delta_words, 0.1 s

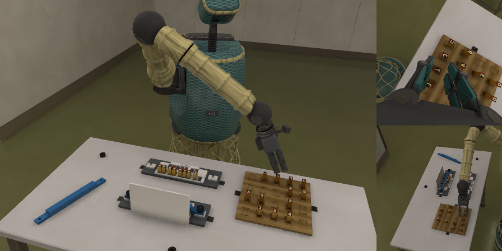R 357 727 1013, 43 90 -3, -8 0 -100, 34. Base. Camera 1703, 1 49 87, 100 -2 0

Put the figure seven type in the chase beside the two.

R right 13 down 5 near 2 cw 8
